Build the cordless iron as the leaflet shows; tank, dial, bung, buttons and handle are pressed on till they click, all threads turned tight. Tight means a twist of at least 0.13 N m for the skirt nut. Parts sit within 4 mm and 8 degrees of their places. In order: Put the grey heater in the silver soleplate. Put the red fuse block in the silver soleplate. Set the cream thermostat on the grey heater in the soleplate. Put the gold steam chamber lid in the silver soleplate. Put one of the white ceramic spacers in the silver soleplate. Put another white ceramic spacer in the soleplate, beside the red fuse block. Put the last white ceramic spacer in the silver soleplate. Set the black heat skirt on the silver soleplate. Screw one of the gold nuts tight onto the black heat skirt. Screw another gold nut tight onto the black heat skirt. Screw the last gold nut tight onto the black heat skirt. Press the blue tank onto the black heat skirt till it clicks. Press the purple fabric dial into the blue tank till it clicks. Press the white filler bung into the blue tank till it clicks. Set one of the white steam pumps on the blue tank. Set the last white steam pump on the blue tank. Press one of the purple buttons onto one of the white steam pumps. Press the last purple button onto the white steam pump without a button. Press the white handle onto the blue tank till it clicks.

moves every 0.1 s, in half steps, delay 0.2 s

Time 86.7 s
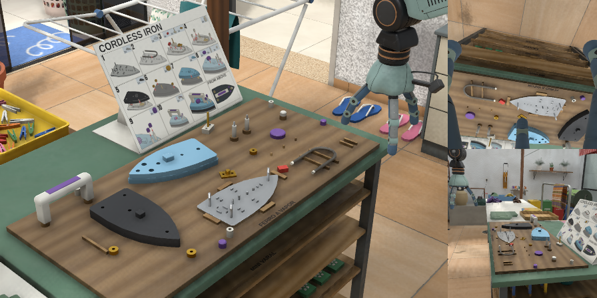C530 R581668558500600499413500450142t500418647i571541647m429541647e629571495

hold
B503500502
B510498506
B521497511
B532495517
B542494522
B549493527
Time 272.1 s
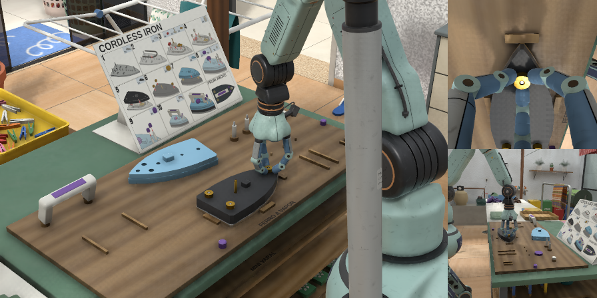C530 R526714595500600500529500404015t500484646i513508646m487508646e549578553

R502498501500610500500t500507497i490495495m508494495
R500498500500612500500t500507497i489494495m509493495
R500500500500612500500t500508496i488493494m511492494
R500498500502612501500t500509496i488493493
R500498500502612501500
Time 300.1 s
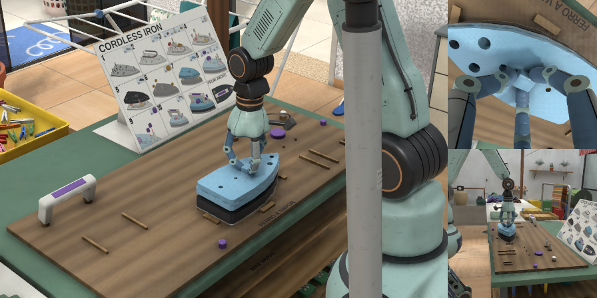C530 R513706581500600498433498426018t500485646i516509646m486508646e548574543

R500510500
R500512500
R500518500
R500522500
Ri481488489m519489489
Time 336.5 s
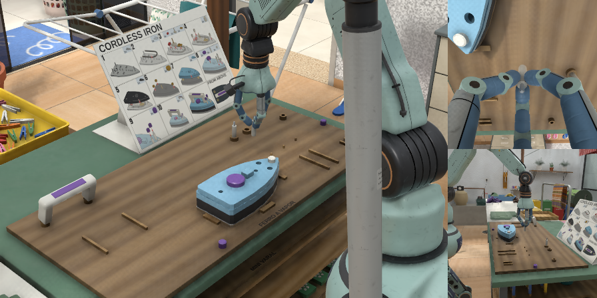C530 R518696615500600501470499596007t500489646i510506646m490506646e550579555

R504512436
R504508467498502499500
R500504489
hold
hold
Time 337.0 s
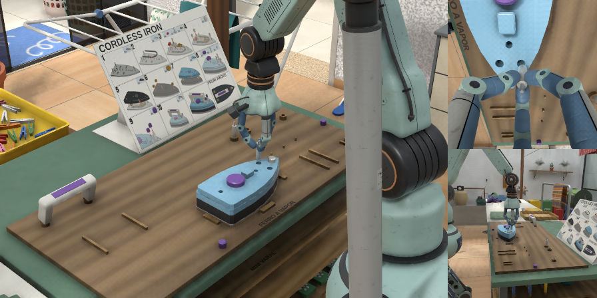C530 R520698595500600500471500596007t500489646i510506646m490506646e553573544

R502506501498500499500
R502512501496500498500
R500514500
R500516500
R500518500
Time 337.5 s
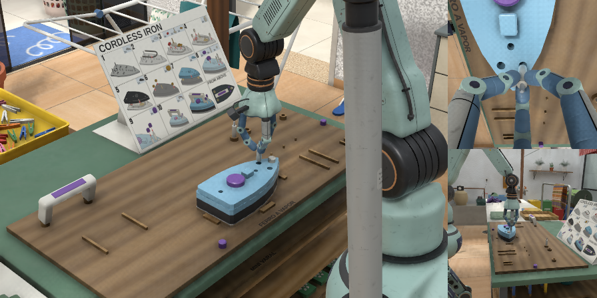C530 R520700595501600498471502596007t500489646i510506646m490506646e551574546

R500520500
R500514500
hold
hold
Rt500508496i490495495m510493494
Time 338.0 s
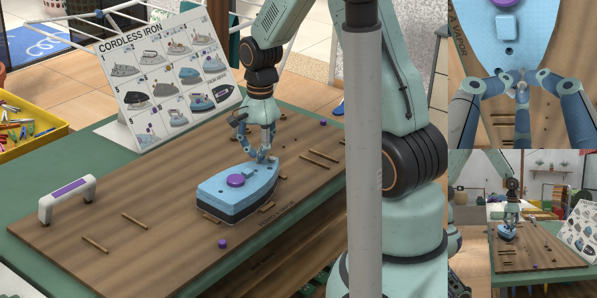C530 R520704595501600498471502596006t500489646i510505646m490506646e550575548

Rt500503498i497498498m503498498
Rt500499500i501501500m499501500
Rt500497500i503502500m497502500
Rt500495500i504502500m496502500
hold
Rm497502500
Ri502501500m498501500
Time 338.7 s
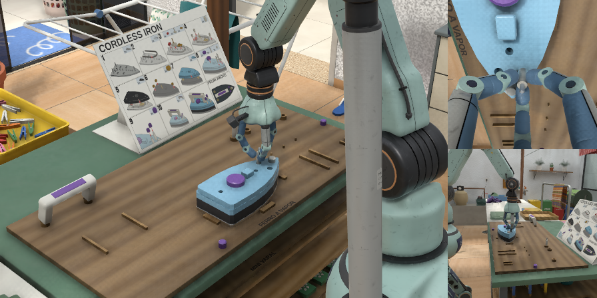C530 R520704594501600498471502596013t500485646i512507646m488507646e550575548

Rt500499500
hold
R500494500
R500474500
R499452506
R492438533502498501500
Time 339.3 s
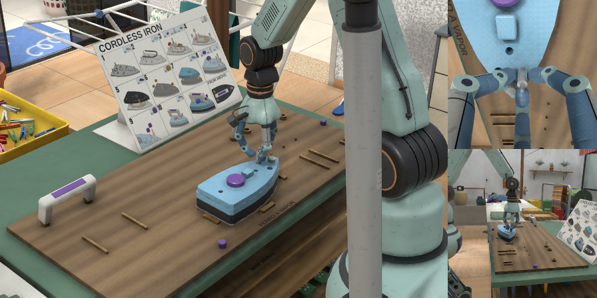C530 R520703594501600498471502596019t500482646i515509646m485509647e550575548

R484436565
R478454589
R474478602
R473496610500498500500
R473506610
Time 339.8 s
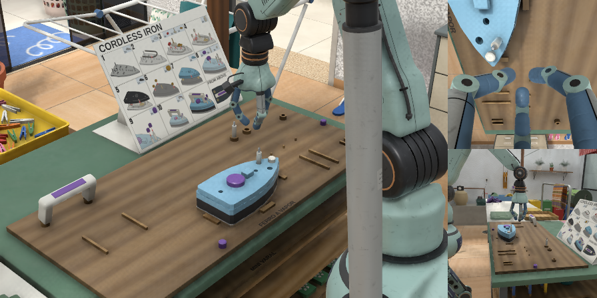C530 R516689609501600499470501596020t500482646i515509646m485509647e552575548

R474520607
R474532602
R476552594502498501500
R479566581
R487568553
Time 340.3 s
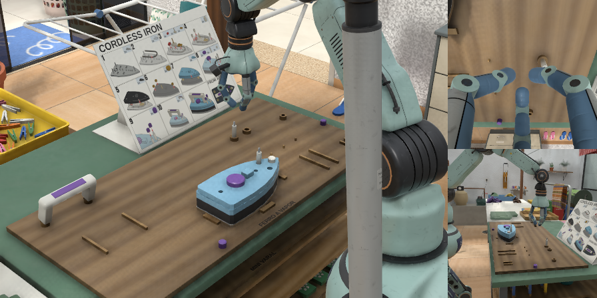C530 R508695641501600498469502595020t500482646i515509646m485509647e543595572

R493560525504500502500
R497536507
R499512502
hold
hold
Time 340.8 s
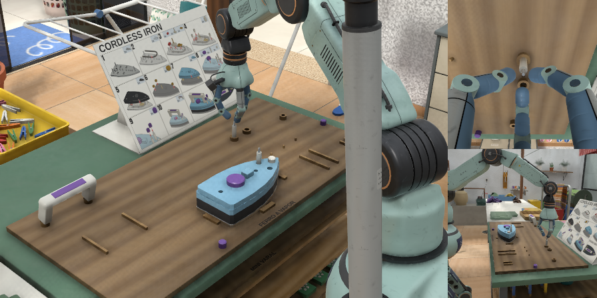C530 R506707648500600499469501595020t500482646i515509646m485509647e540605579

R498516499
R496532498
R498538499
R500534500
R500522500
hold
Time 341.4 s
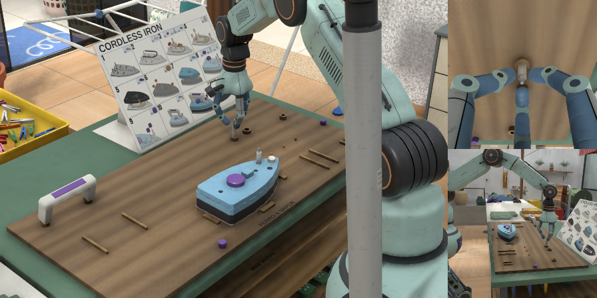C530 R506713648500600499469501595020t500482646i515509646m485509647e539607581

hold
Rt500504500i496498500m504498500
hold
Rt500504500m504498500
Rt500504500i496498500m504497500
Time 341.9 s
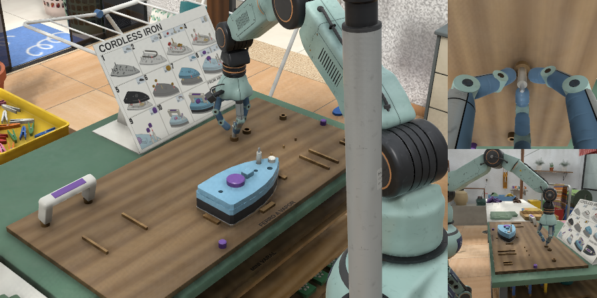C530 R506715648500600499469501595014t500485646i513507646m487508647e539608581

Rt500504500i496498500m504497500
Rt500505500i496498500m505497500
Rt500502499i497498498m504498498
Rt500506496i492495494m509495493
Rt500510494i487492491m514492490
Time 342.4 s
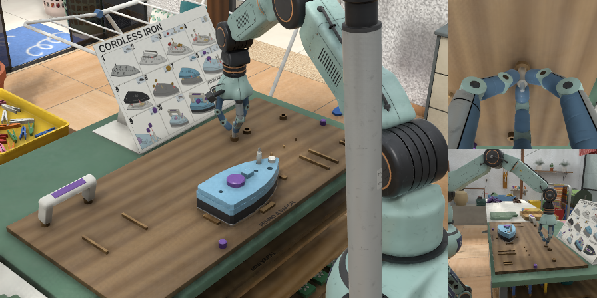C530 R506715648500600499469501595009t500488647i511506647m489506648e539608581

hold
hold
hold
R501478498
R502452496
R505428489
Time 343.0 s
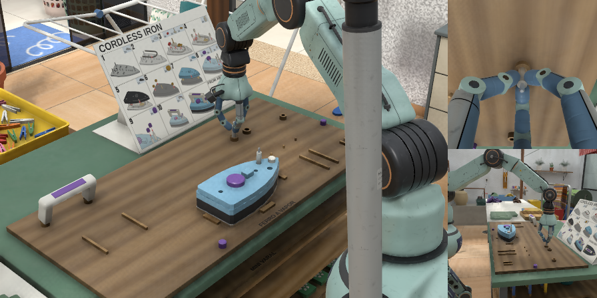C530 R506715648500600499469501595007t500488646i510505646m490506646e539608581

R508414477
R514412458
R520420441
R524434427
R528448418498502499500
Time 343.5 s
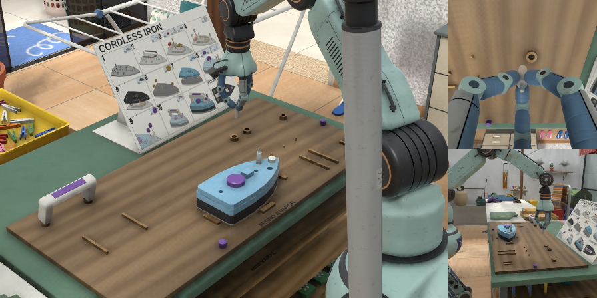C530 R508695641500600500469500595007t500488646i510505646m490506646e543596573

R529460410
R532472405
R532486403
R533498401
R532512403
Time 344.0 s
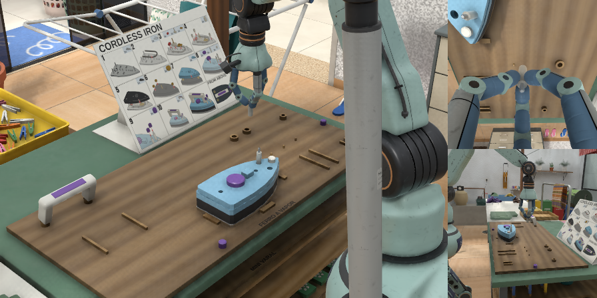C530 R516683618500600500469500595007t500488646i510505646m490506646e551578554

R531526406
R526544417
R523556429498502499500
R516558455t500510495i487494493m512492493
R507550479
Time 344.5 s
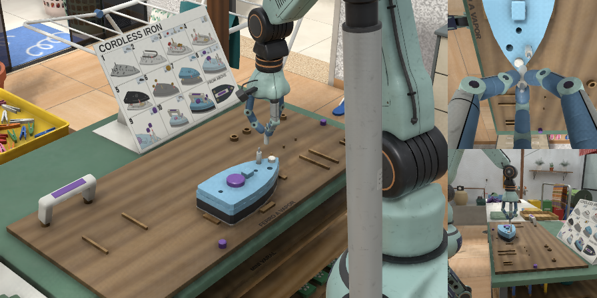C530 R525692592500600500470500595007t500488646i510505646m490506646e558569538

R503530493
hold
hold
hold
R497506501498500499500
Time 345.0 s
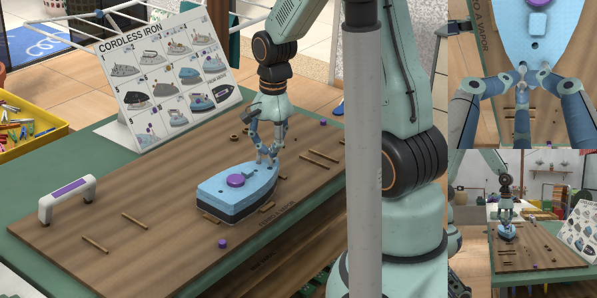C530 R526698589501600499470501595007t500488646i510506646m490505646e556570540

R497512503496500498500
R499514502
R499514502
R500518500
R500520500
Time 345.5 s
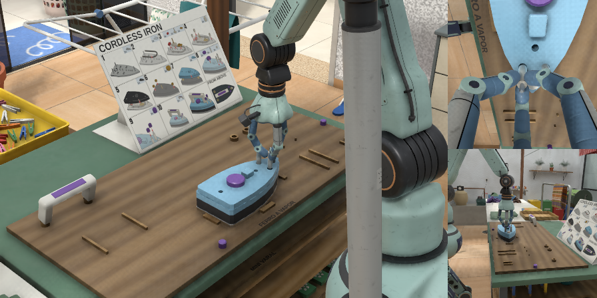C530 R526701589501600498470503595007t500489646i510506646m490505646e555572542

R500514500
hold
hold
Rt500508496i491495495m510494494
Rt500503499i497498499m503498499
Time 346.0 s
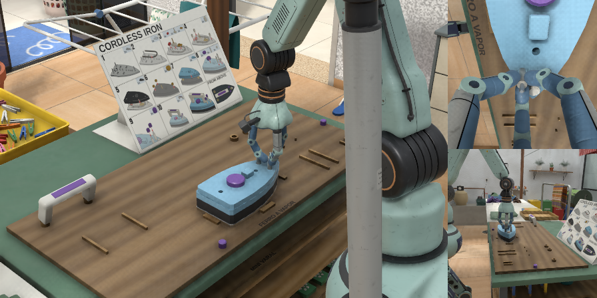C530 R526704589501600498470503595007t500489646i509506646m490505646e553573544

Rt500499500i501501500m499500500
Rt500497500i503502500m497502500
Rt500495500i504502500m496502500
hold
hold
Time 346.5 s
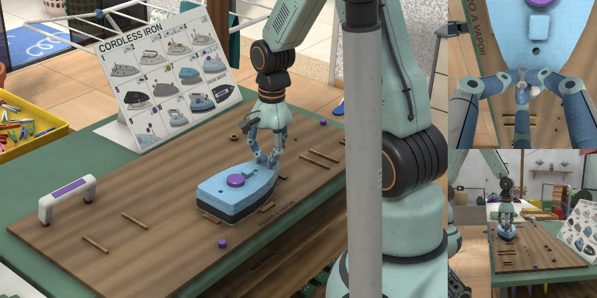C530 R526704589501600498470503595013t500485646i512507646m487507646e553573544

Rm499501500
Rt500499500i501501500m499501500
Ri501501500
R500496500
R500476500
R498456495t500497500i503501500m498502500
R484448471
